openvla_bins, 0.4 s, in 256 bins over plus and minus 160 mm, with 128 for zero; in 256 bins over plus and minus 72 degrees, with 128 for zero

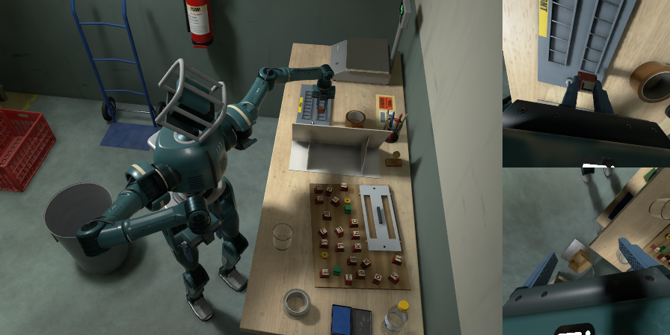R -149 252 1384, 3 65 76, 73 -53 43, 110. L 349 -302 2156, 2 65 76, 99 8 -9, 25. Base. Camera 1560, -3 -65 -76

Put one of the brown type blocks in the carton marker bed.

128 128 128 128 128 128 255 132 129 139 129 130 130 0 128 128 128
